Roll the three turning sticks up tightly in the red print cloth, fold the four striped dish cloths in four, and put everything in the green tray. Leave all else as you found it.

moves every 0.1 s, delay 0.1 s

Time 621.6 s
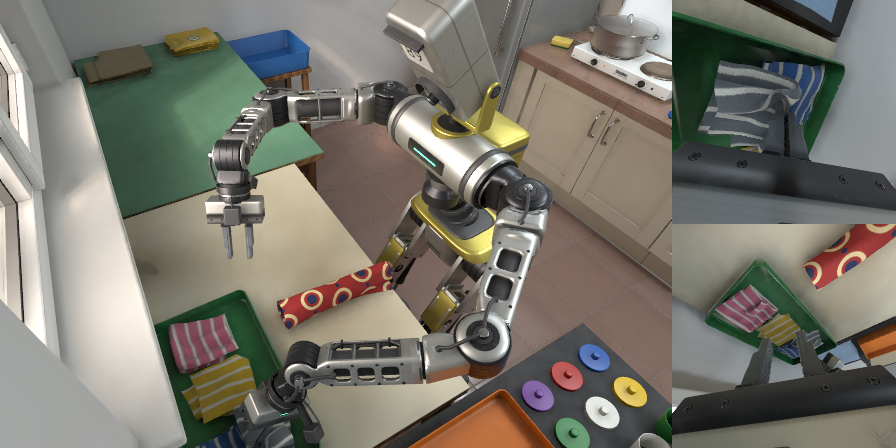C546 R453680397500591458600501501031e464646490 L463718316452584473427445459003e560659333

L488504490
L487505491500500500500
L487505491500500499500
L488505492501500499500
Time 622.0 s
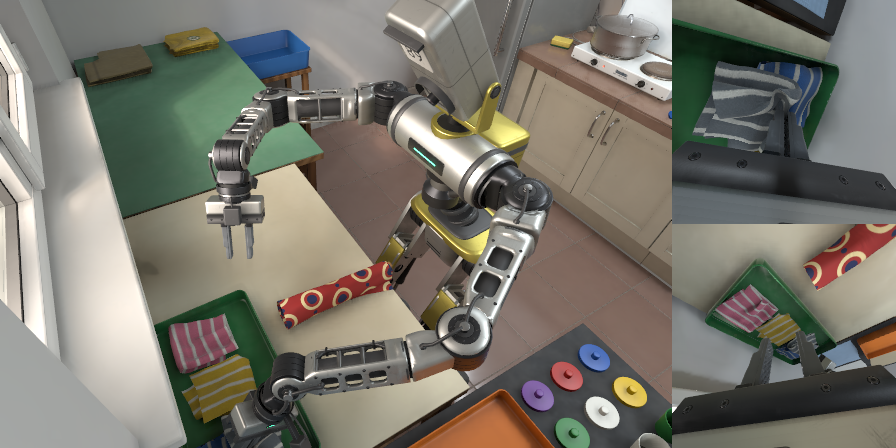C546 R453680397500591458600501501031e464646490 L457720312453584474426446459003e553661338

L490504493
L493504494
L495503496
hold
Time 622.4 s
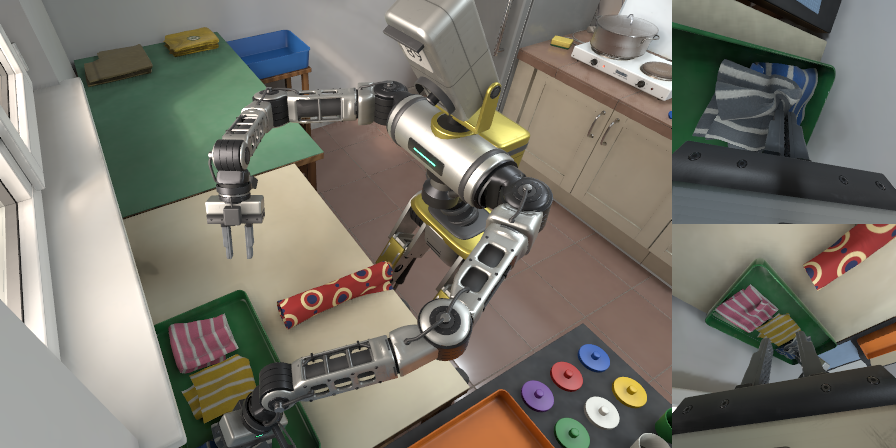C546 R453680397500591458600501501031e464646490 L454722309453585474426447459003e548662342

hold
hold
hold
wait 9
L502496501
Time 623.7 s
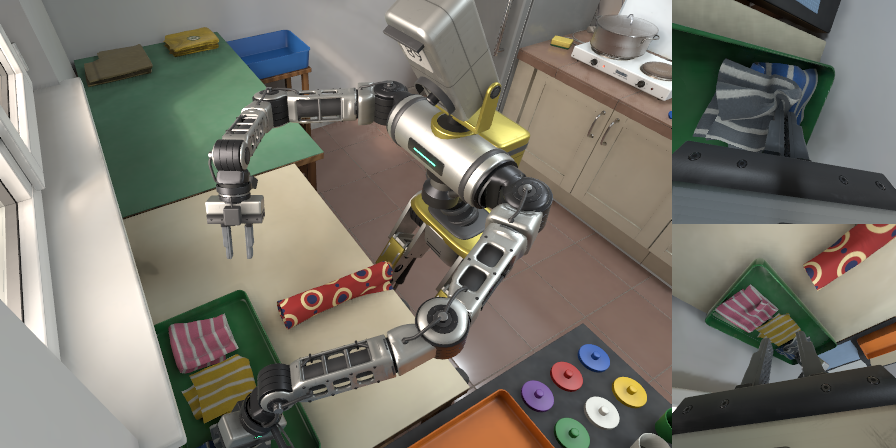C546 R453680397500591458600501501031e464646490 L454722309453585474426447459003e548662342

L504492502
L507486504
L510483506
L511481507500500499500e515487487
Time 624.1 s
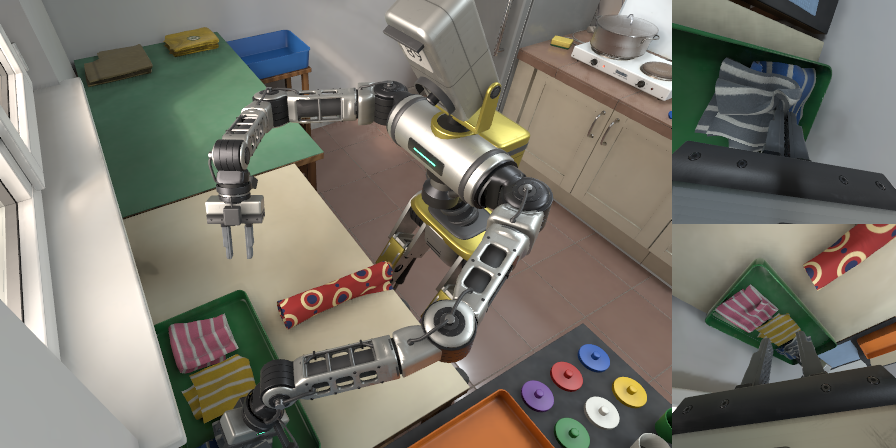C546 R453680397500591458600501501031e464646490 L456718311453584474426446459003e553659338

L512483506e514486488
L513484507501501499500e515489489
L513485508501501499500
L514485510501500498500
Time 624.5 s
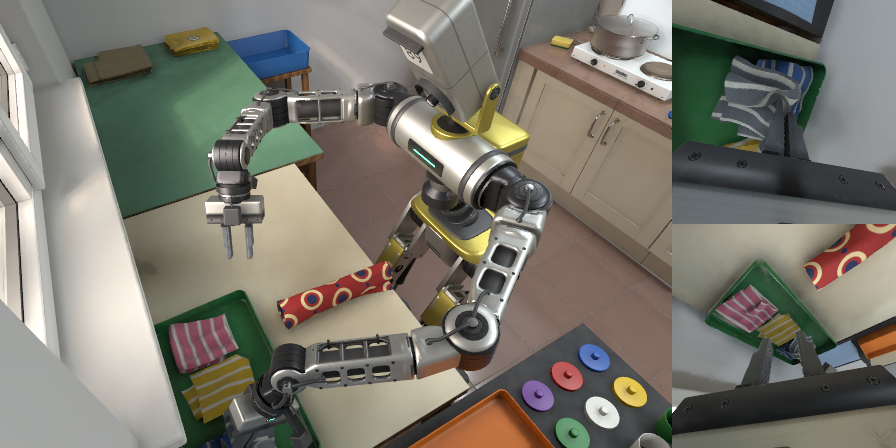C546 R453680397500591458600501501031e464646490 L461710313454585475426448459003e559654333

L514486511
L515485511501500499500
L517485513501500498500
L518483516501500497500
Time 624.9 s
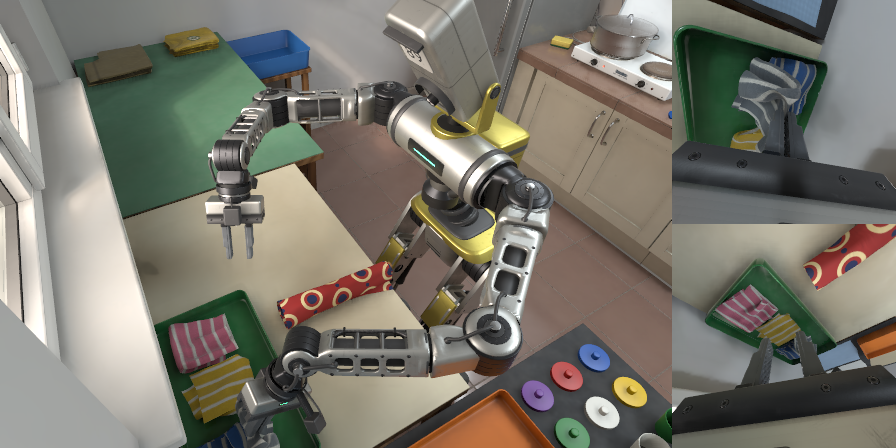C546 R453680397500591458600500501031e464646490 L468704318456586475425449458003e565651330

L519482518502500497500
L519483521502500497500
L519485523502501497500
L519488524502501497500
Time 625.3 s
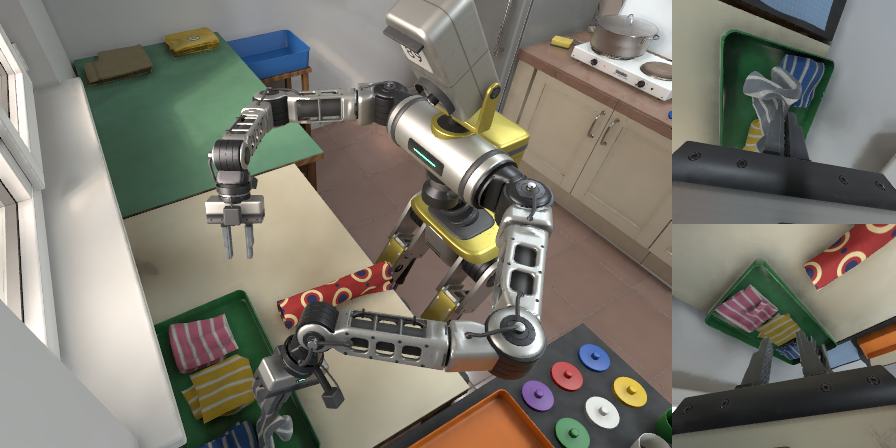C546 R453680397500591458600500501031e464646490 L476697326459588477423453457003e570648327

L519493524502500497500
L518498525501500497500e506495498
L518501526501500497500e506495498
L518502527502500497500
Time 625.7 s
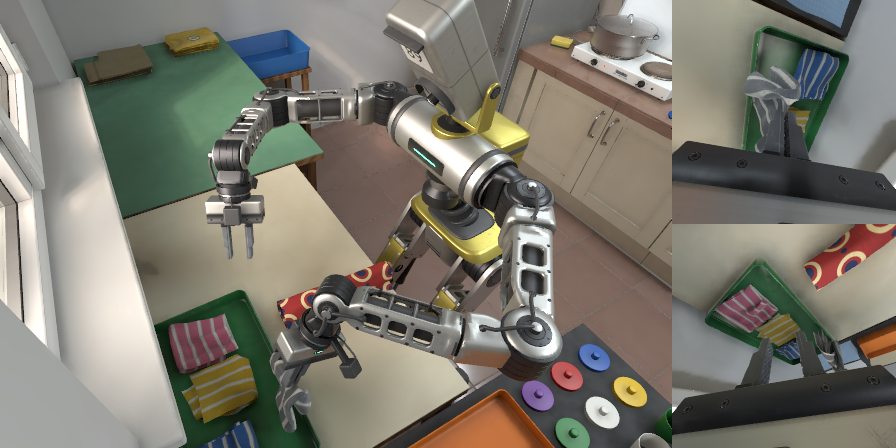C546 R453680397500591458600500501031e464646490 L484694337463590479421457456003e574646326

L516504525502500497500
L513505520502500497500
L511507515
L508510511
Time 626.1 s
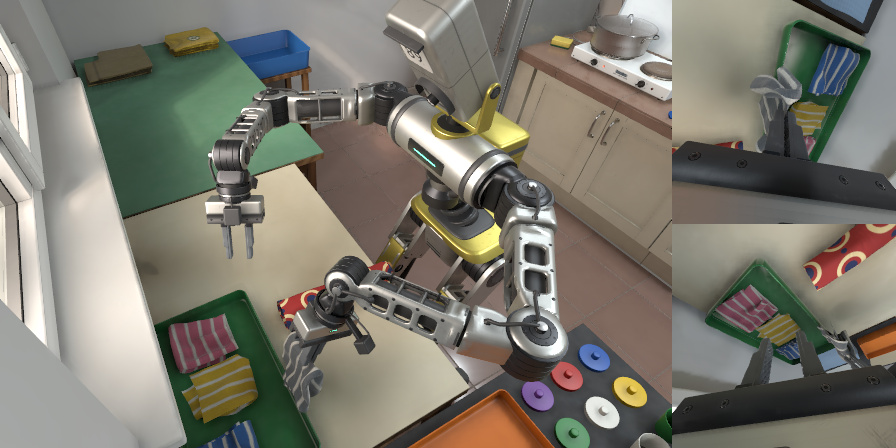C546 R453680397500591458600501501031e464646490 L491696346466592481420461455003e575646326

L505512507501501499500
L502508503
L501503501
hold
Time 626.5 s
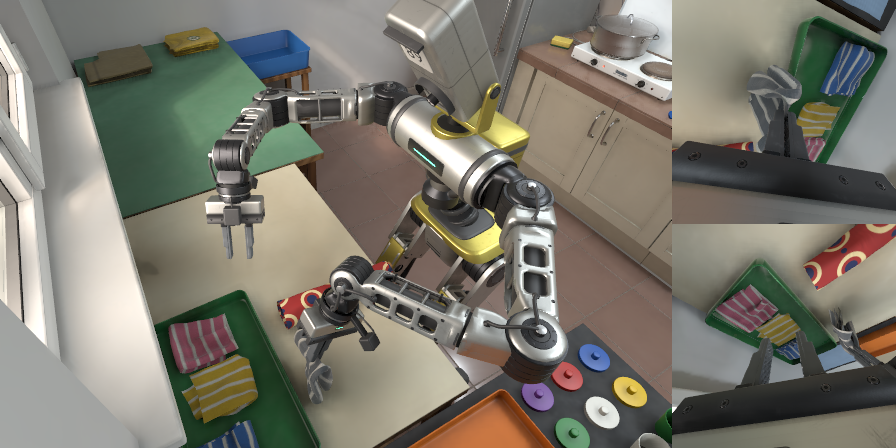C546 R453680397500591458600501501031e464646490 L493699349467593482419463455003e575648326

L500500500
hold
hold
hold
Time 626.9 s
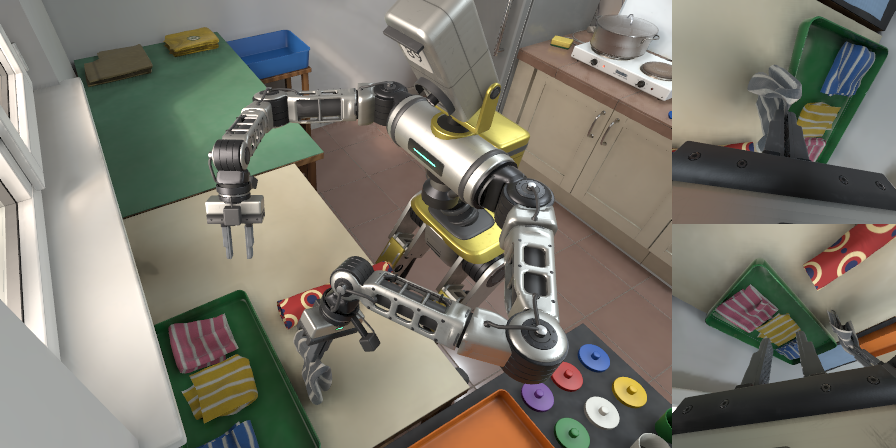C546 R453680397500591458600501501031e464646490 L493700349467593482419463455003e575648326

hold
hold
hold
hold
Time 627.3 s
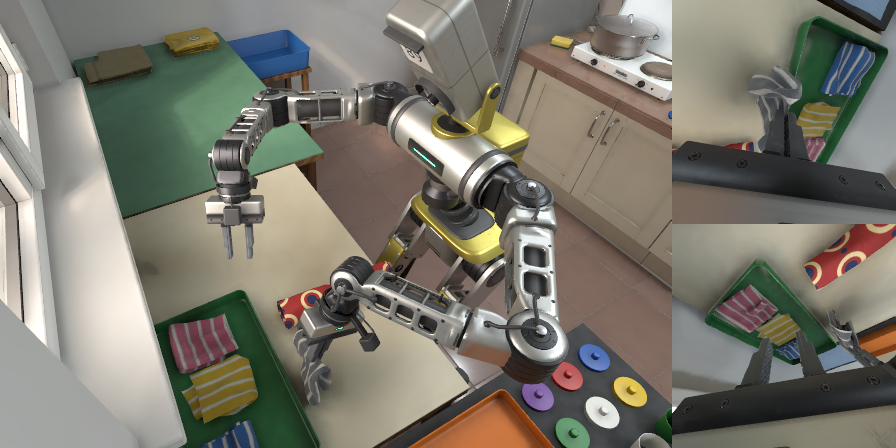C546 R453680397500591458600501501031e464646490 L493700349467593482419463455003e575648326

hold
hold
L499504498500500498500
L497509496501500497500
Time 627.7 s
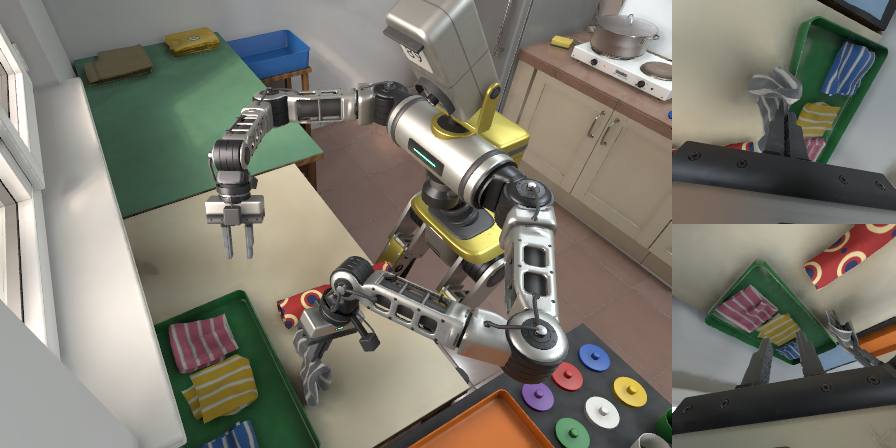C546 R453680397500591458600501501031e464646490 L493700349467593482419463455003e575648326

L495513494502500496500
L494515492502500497500
L493514491502500497500
L493512491
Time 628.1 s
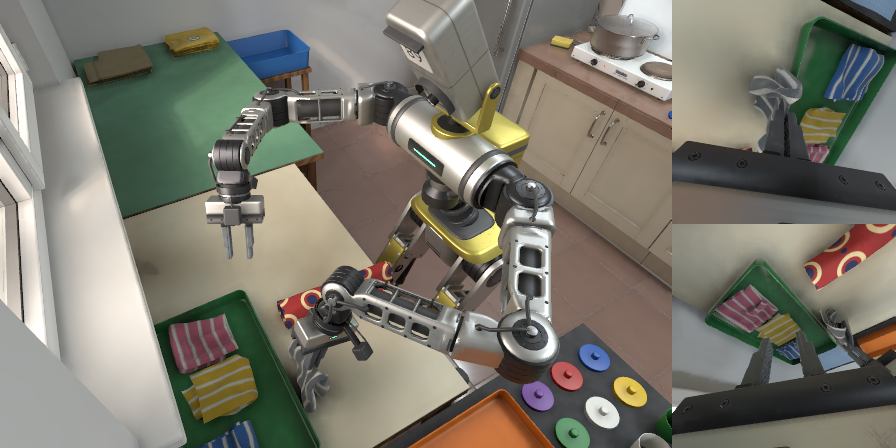C546 R453680397500591458600501501031e464646490 L490705346472595485417468454003e572650327

L492511491501500499500
L491510490500500499500
L490509490500500499500
L490509490501500499500
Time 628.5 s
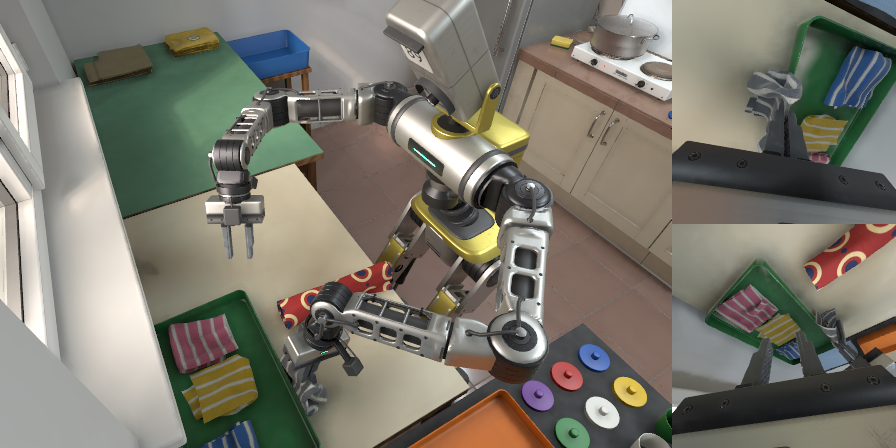C546 R453680397500591458600501501031e464646490 L487710342474596486416470454003e569652328

L491507489501500499500
L490505489500500499500
L490504489
L490503489
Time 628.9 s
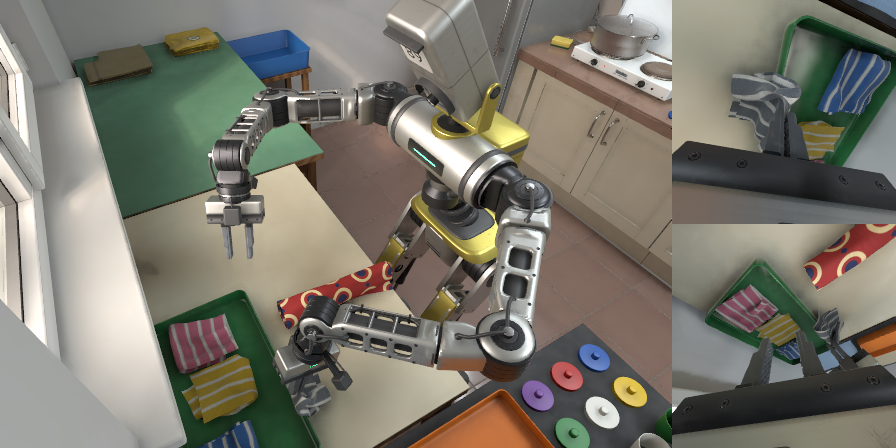C546 R453680397500591458600501501031e464646490 L482713337476596486416472454003e566653330

L490502488
L490501488e492497503
L490501487
L490501487
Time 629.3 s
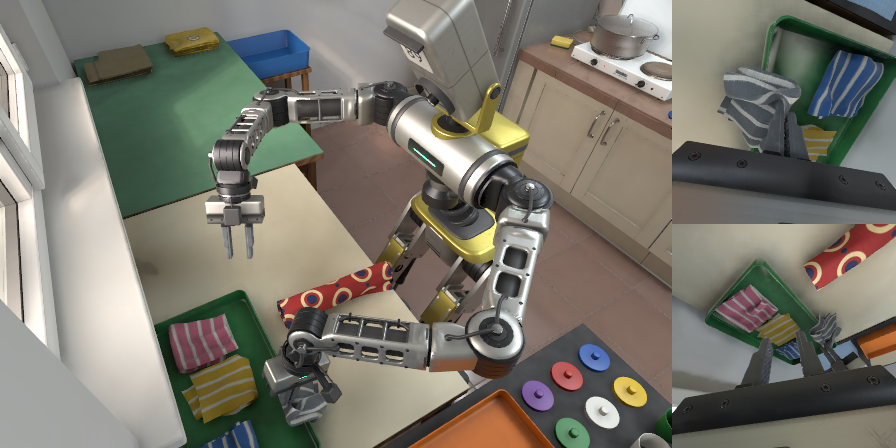C546 R453681397500591458600501501031e464647490 L478714332476596486416472454003e562653331

L490501488
L490501487
L489500486
L489500486
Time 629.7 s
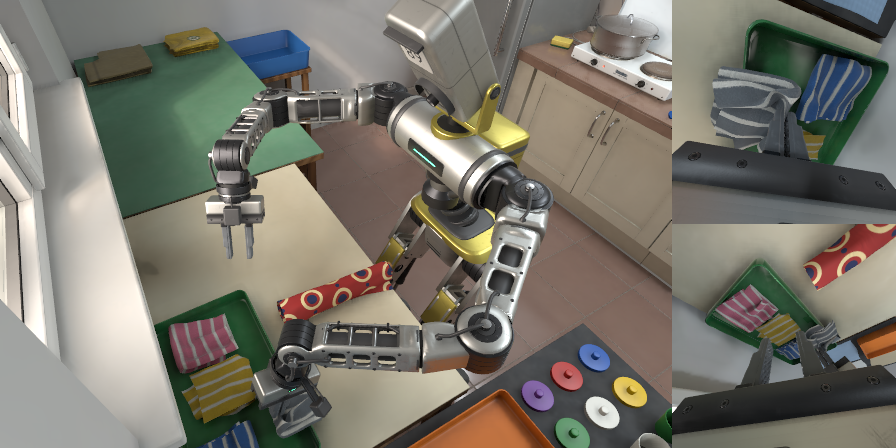C546 R453680397500591458600501501031e464646490 L474714327476596486416472454003e558654333

L489498485500500501500
L488497484499500501500
L488496484499500501500
L489496485499500502500
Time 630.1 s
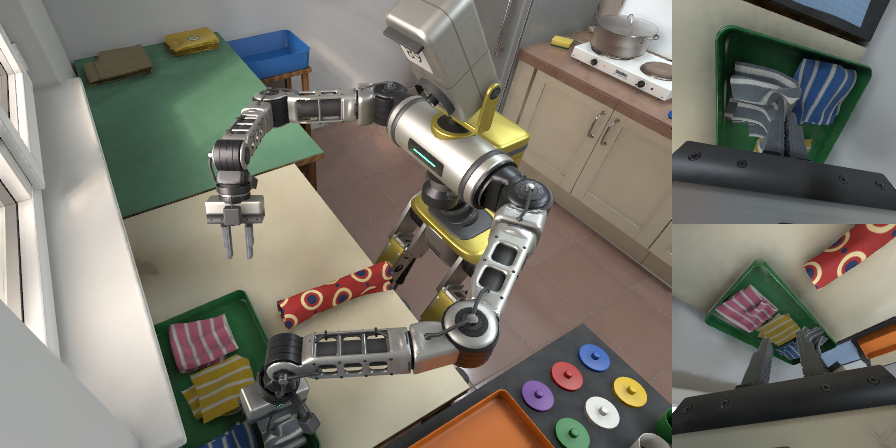C546 R453680397500591458600501501031e464646490 L469713320475596486416471454003e553654336

L492497488
L495498493499500501500
L497499497
hold
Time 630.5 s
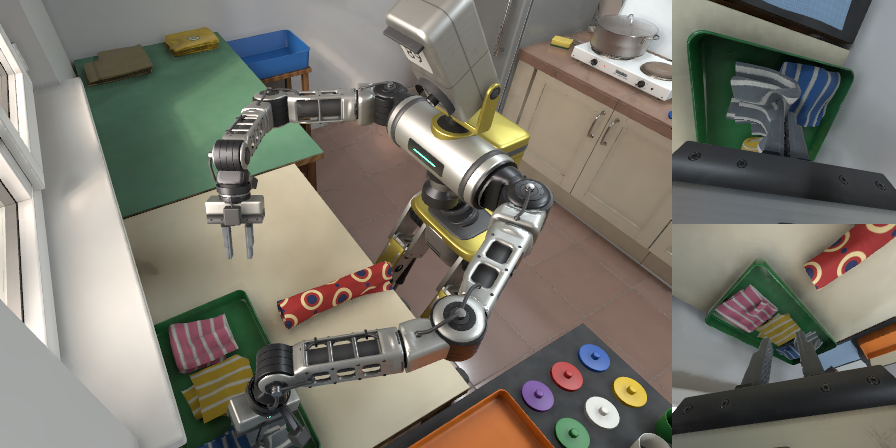C546 R453680397500591458600501501031e464646490 L466712316473595485417469454003e551654338

hold
hold
L499502499
L497505498
L495508497500500501500
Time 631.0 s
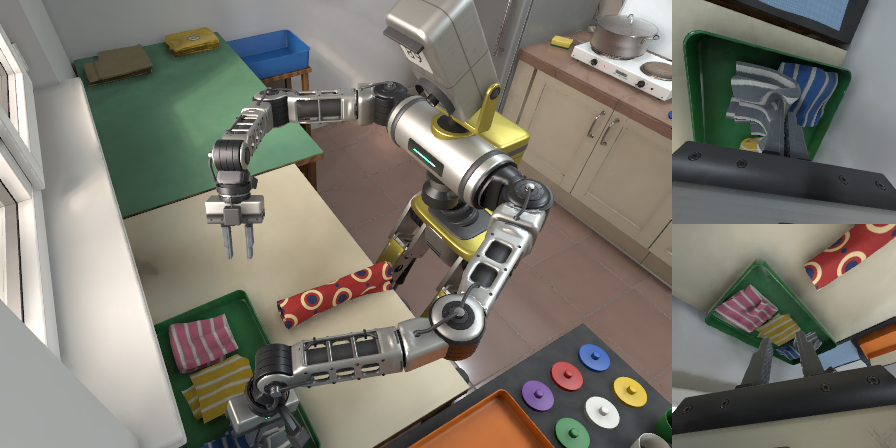C546 R453680397500591458600501501031e464647490 L465713315473595485417469454003e550654339

L493509497
L494510496499500501500
L495510497
L496509497499500501500
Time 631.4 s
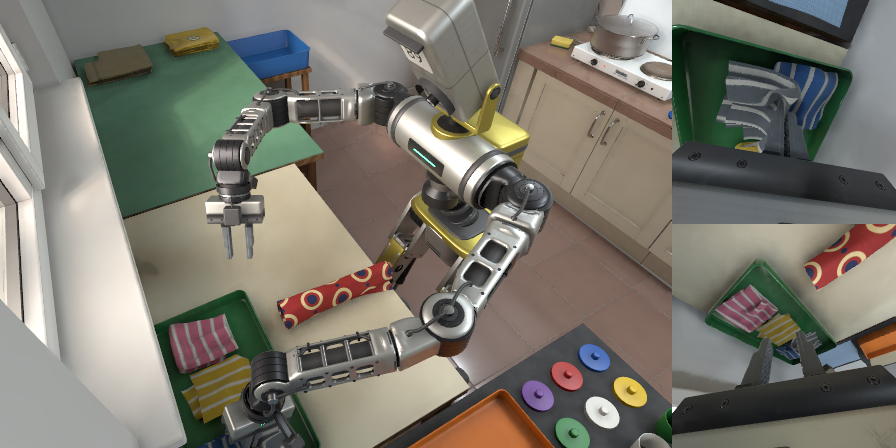C546 R453680397500591458600501501031e464646490 L462716314471595484417467454003e547657341

L496508498
L497507499
L498506499500500501500
hold
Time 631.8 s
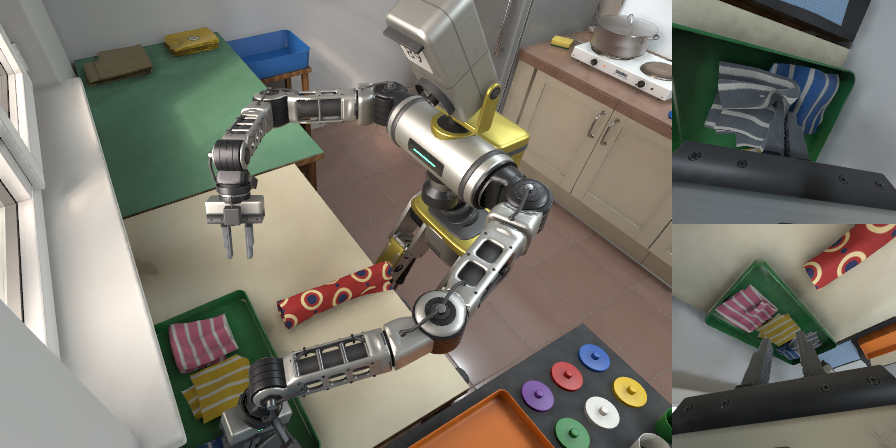C546 R453680397500591458600501501031e464646490 L461720313471594484418466454003e546658343

hold
hold
hold
L500499500500500500529
L500498500
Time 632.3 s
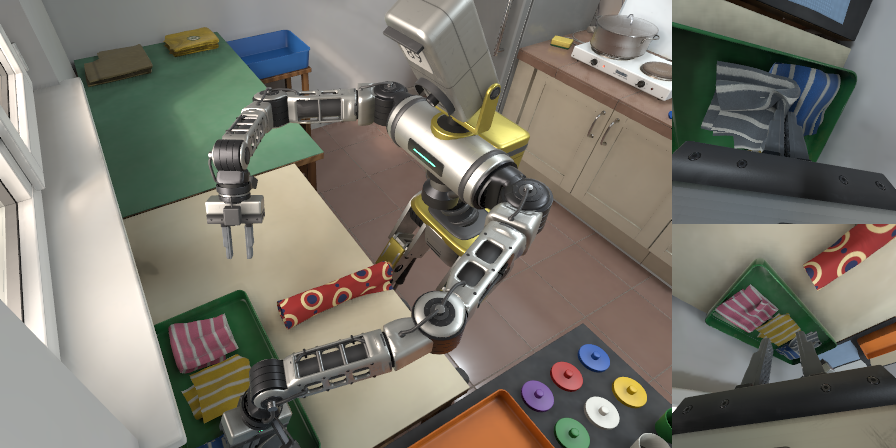C546 R453680397500591458600501501031e464647490 L461720313470594484418466454015e546658343

L500498500
L499498499499500501500
L499498499
L498498499499500501500
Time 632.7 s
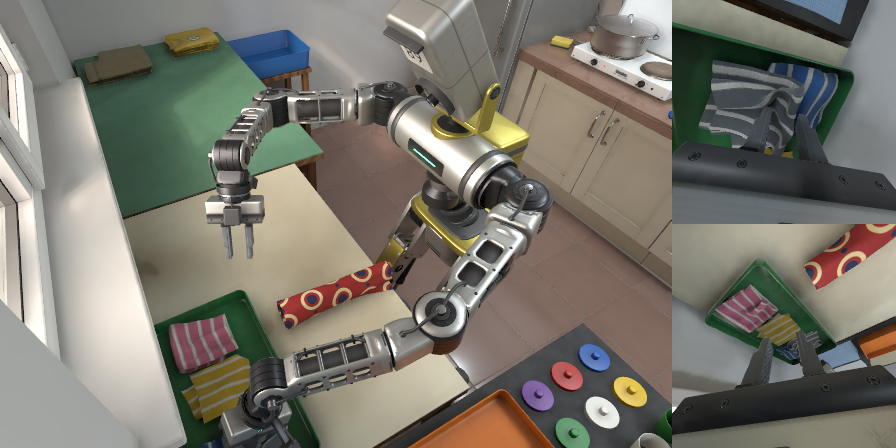C546 R453680397500591458600501501031e464647490 L461719313469593483418464454032e546658342

L496497498499500502500
L493497496498500504500
L491495495497500505500
L491494495497500505500
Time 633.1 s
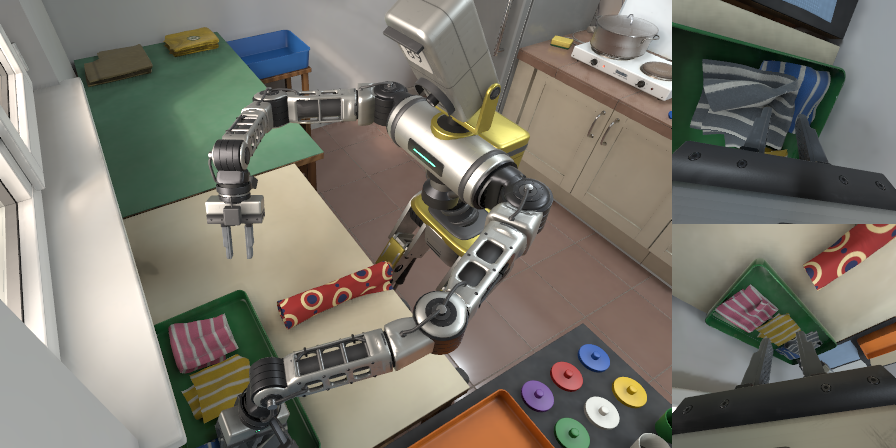C546 R453680397500591458600501501031e464647490 L458718311464591480420459455032e546658342

L492490496498500504500
L494487497498500503500
L498482500499500501500
L502479503501500499500e502485495
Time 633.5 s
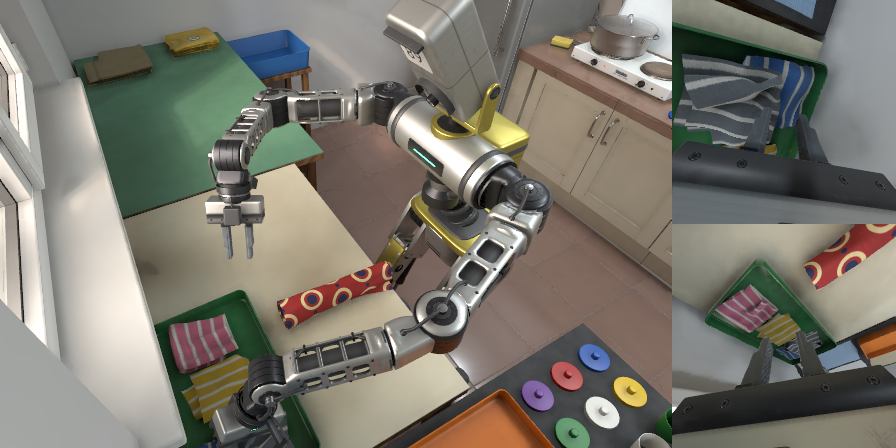C546 R453680397500591458600501501031e464647490 L455712311461589478422455457032e546656342

L504480506502499497500e502485497
L506484509503497497500
L509483513504496497500
L511480514504496496500
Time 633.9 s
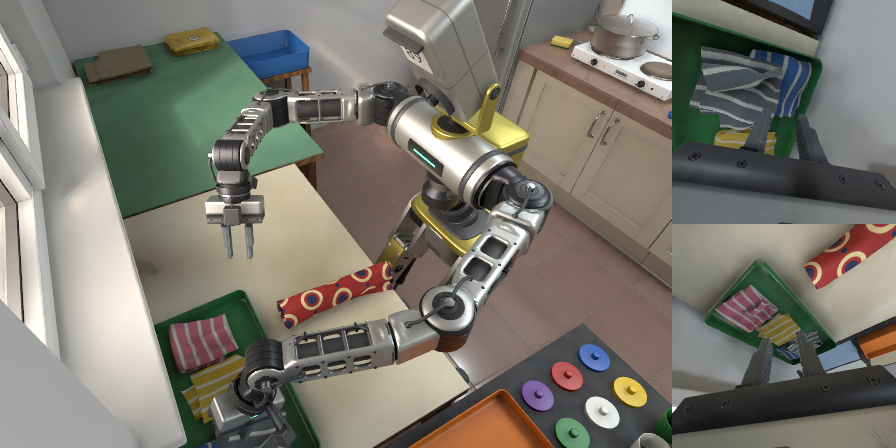C546 R453680397500591458600500501031e464647490 L458704314465592480422460452032e548651340

L510481513504497496500
L507486511504497497500
L504493506
hold
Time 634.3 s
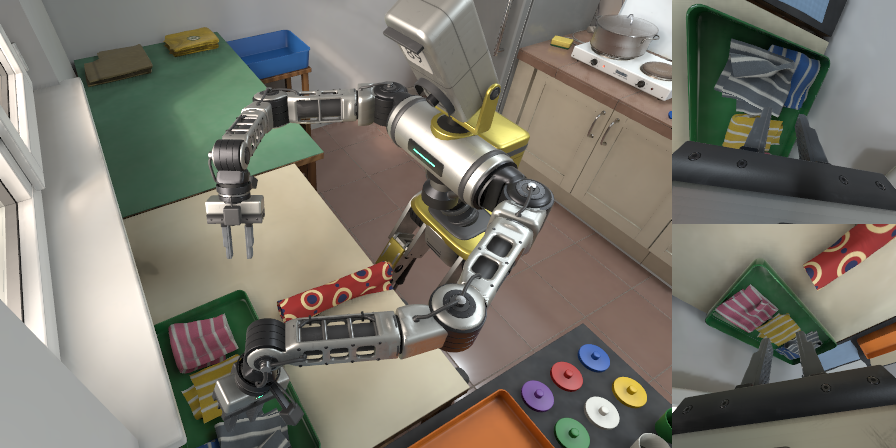C546 R453680397500591458600501501031e464647490 L461698319470594483423465447032e550647338

L500500500
hold
L500500500500499500497
L501501501502492500500
L501502502503485500497
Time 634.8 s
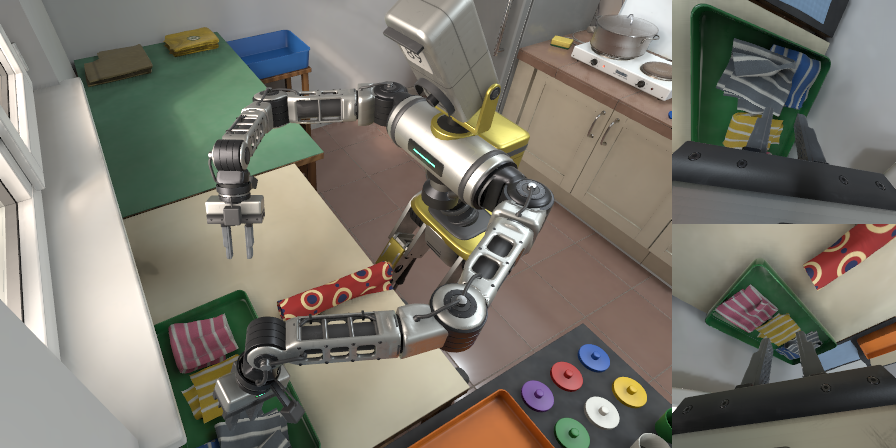C546 R453680397500591458600501501031e464647490 L462698319470594483425466443029e549647339

L502504503504481500500
L504506504504480501496
L505507506504480501500
L506508506504481501497
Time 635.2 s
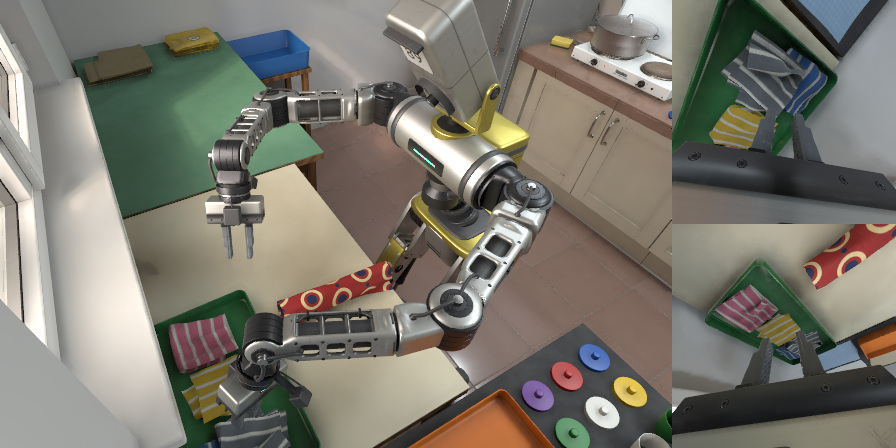C546 R453680397500591458600501501031e464647490 L463700321475595481445469422022e549648339

L506509507504481501500
L506510507504481501497e501501499
L506511507504481500500
L506510507504481500497
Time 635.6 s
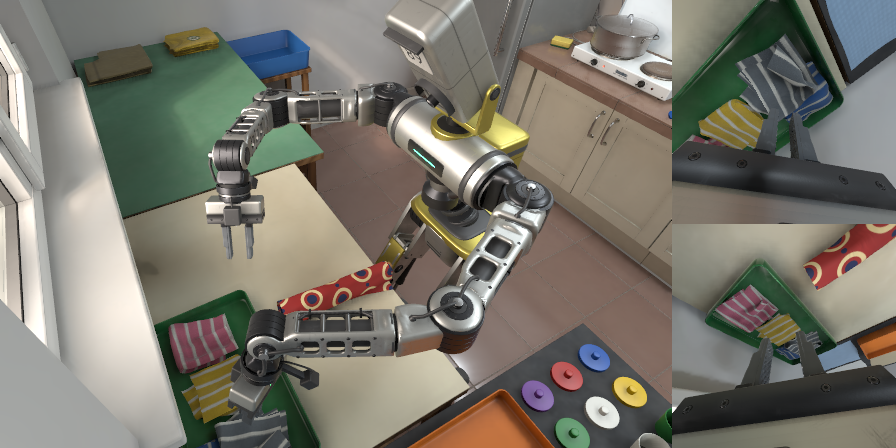C546 R453681397500591458600501501031e464647490 L466705323479596480469474408016e549649339

L506510507504480501500
L506511505504480501500
L505512504504481501500
L505513505503481501500
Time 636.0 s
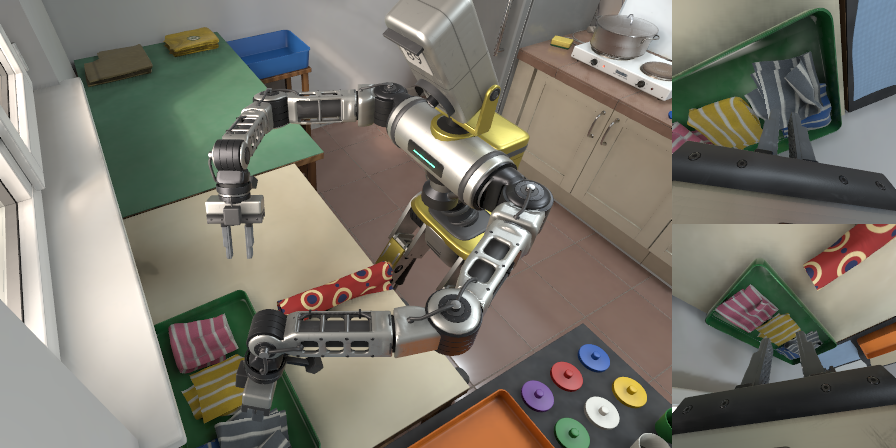C546 R453680397500591458600501501031e464647490 L468709326484597480497479402013e549652339

L506515505502480501500
L506516505502480501500
L505516504502481502500
L504515503502481502500
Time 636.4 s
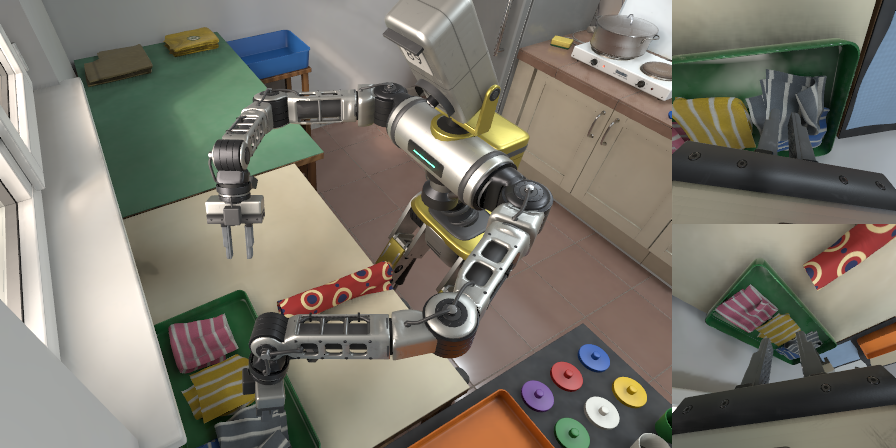C546 R453680397500591458600501501031e464647490 L470716328488597479526483405013e549656340

L503511502502480501500
L502507502502482501500e496500504
L501503501502489501500
hold
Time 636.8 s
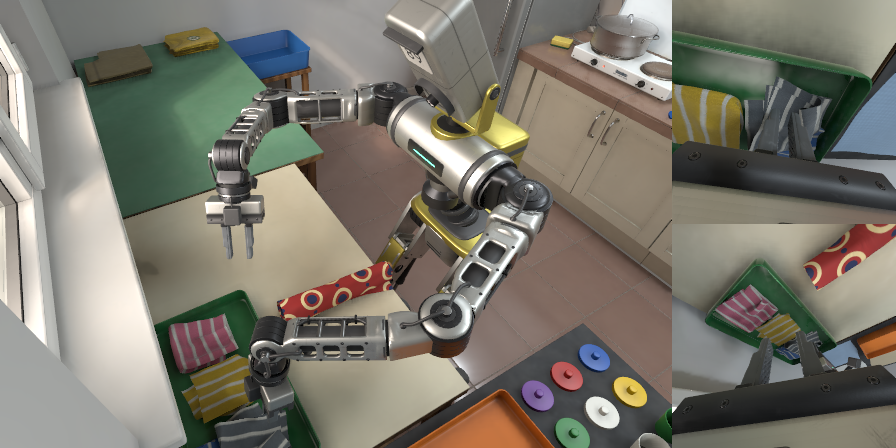C546 R453680397500591458600500501031e464646490 L471719328491597479548486414013e548656341

L500500500500499500500
hold
hold
L501510498
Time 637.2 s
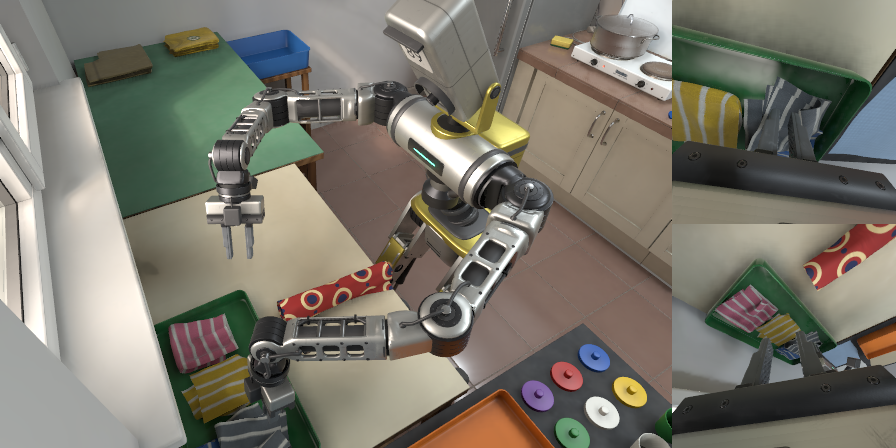C546 R453680397500591458600501501031e464646490 L471719328491597479549486414013e548657341

L501519497
L501522497
L500517498
L501512499
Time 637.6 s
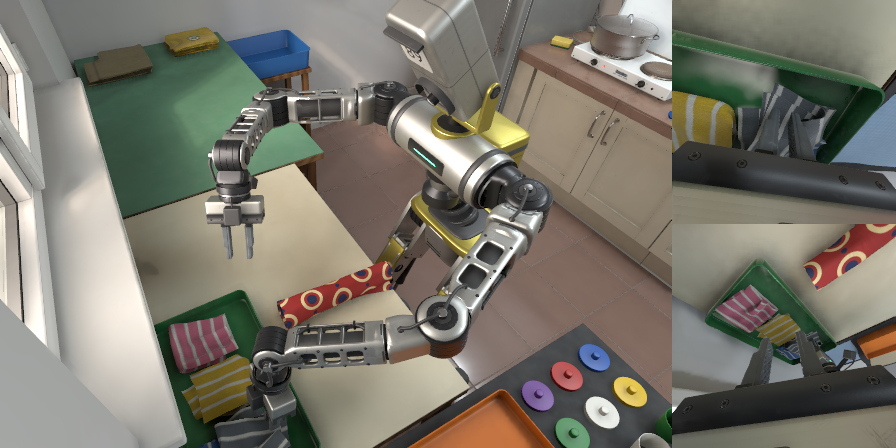C546 R453680397500591458600501501031e464646490 L472727327491597479549486414013e547660342

L501509499
L501505499
L500503499
hold
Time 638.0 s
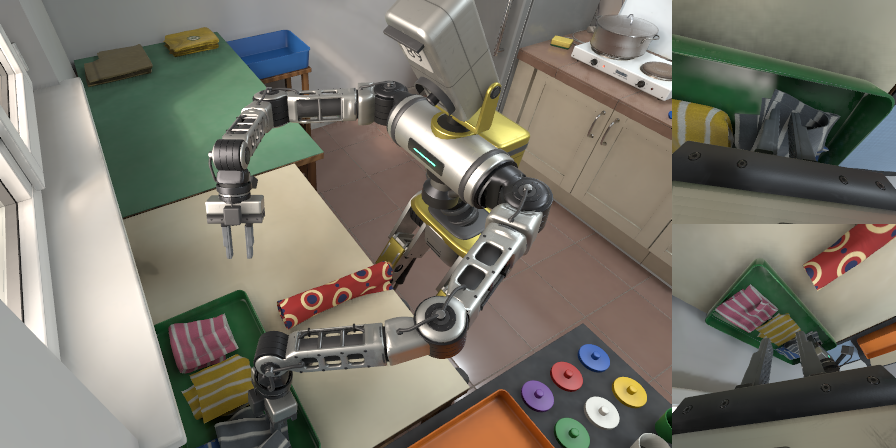C546 R453680397500591458600501501031e464646490 L472729327491597479549486414013e547662342

L500502498500500499511
L499502498
L499502498500500500517
L499502498
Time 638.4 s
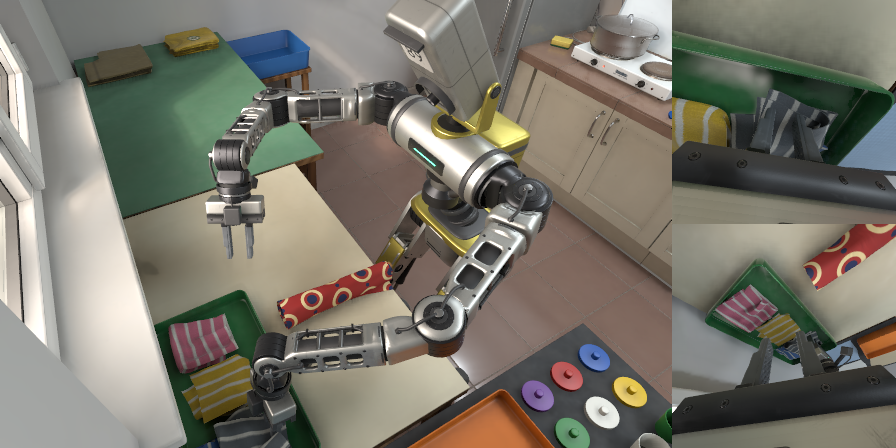C546 R453680397500591458600501501031e464646490 L471729326491597479549486414035e547661343

L499502498500500500511
L499502497
L499502498500500499511
L499502498
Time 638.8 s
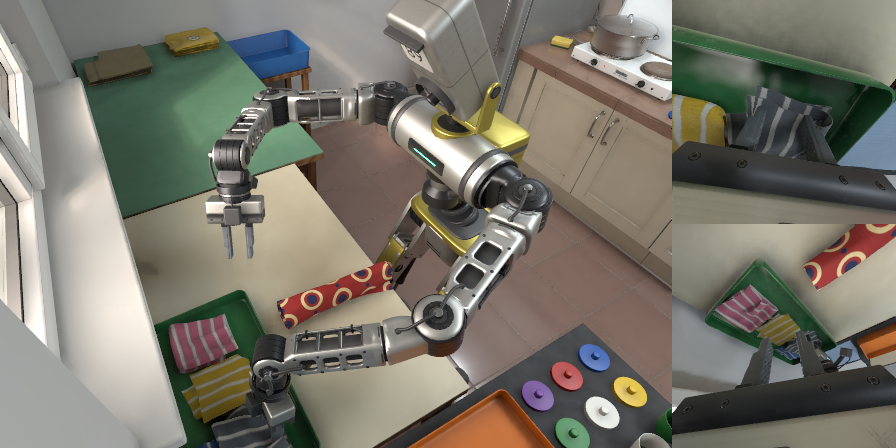C546 R453680397500591458600501501031e464646490 L471728325491598480549487414057e546661343

L499502498500500500511
L499502498
L499502498499500500511
L499501497499500499500
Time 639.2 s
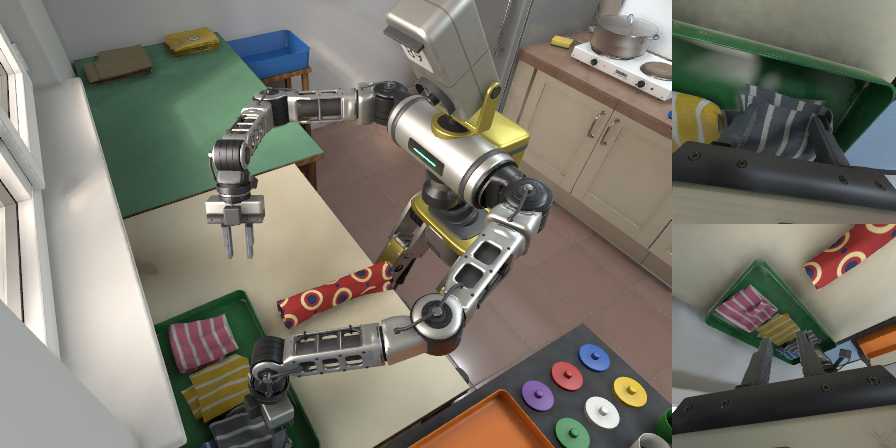C546 R453680397500591458600501501031e464646490 L470728325491598480549487414078e546661344

L499502497499500499512
L499501497
L499502498499500500511
L499502498
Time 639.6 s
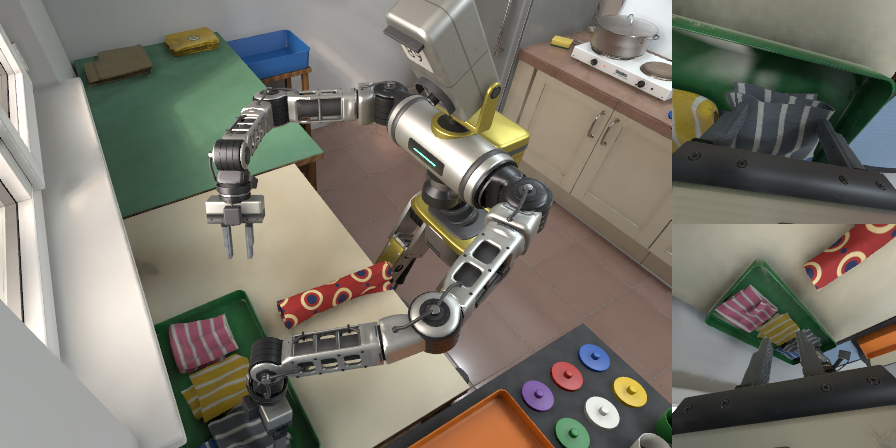C546 R453680397500591458600501501031e464646490 L470728324491598480549487414101e545661344

L499502499
L500501499
L500499499
L500494499
